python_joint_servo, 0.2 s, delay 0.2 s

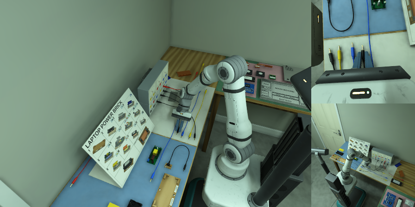R joints 35 18 130 32 54 -146, 385 -110 15, 2 50 -86, 100 -5 0, 10. Torso joints 411. Base. Camera 225 673 965, 27 -68 -68, -94 -35 -1
arm.servo_j([0.606, 0.307, 2.262, 0.551, 0.951, -2.541])
arm.gripper.move(0.010)
torso.move(0.411)
base.move(0.000, 0.000, 0.000)

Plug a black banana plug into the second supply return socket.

arm.servo_j([0.620, 0.208, 2.233, 0.532, 1.043, -2.425])
arm.gripper.move(0.000)
